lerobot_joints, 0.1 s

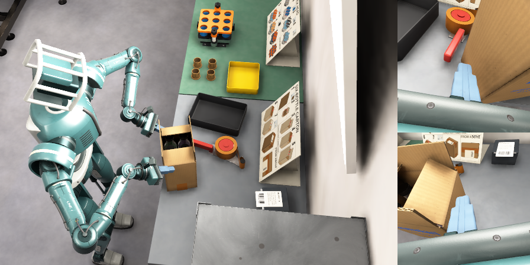R joints 74 56 -87 134 24 -53 66, 470 -95 1107, 74 44 -50, 51 -86 0, 0. L joints 54 59 -104 137 -20 -76 100, 402 183 975, 87 -7 -49, -7 -100 2, 0. Torso joints 498. Base. Camera 727 -1040 2703, -8 58 -81, 99 12 -2
{"right_j1.pos": 74.3, "right_j2.pos": 56.4, "right_j3.pos": -87.2, "right_j4.pos": 134.0, "right_j5.pos": 24.3, "right_j6.pos": -52.6, "right_j7.pos": 66.1, "right_grip.pos": 0, "left_j1.pos": 53.7, "left_j2.pos": 58.8, "left_j3.pos": -103.8, "left_j4.pos": 136.8, "left_j5.pos": -19.9, "left_j6.pos": -76.4, "left_j7.pos": 100.2, "left_grip.pos": 0, "t1.pos": 497.7, "forward.pos": 0.0, "left.pos": 0.0, "turn_left.pos": 0.0}

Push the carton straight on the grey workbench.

{"right_j1.pos": 68.0, "right_j2.pos": 55.7, "right_j3.pos": -88.1, "right_j4.pos": 132.0, "right_j5.pos": 16.0, "right_j6.pos": -50.9, "right_j7.pos": 68.4, "right_grip.pos": 0, "left_j1.pos": 53.6, "left_j2.pos": 58.3, "left_j3.pos": -103.8, "left_j4.pos": 136.8, "left_j5.pos": -19.7, "left_j6.pos": -77.4, "left_j7.pos": 99.8, "left_grip.pos": 0, "t1.pos": 497.6, "forward.pos": 0.1, "left.pos": 0.1, "turn_left.pos": 0.0}
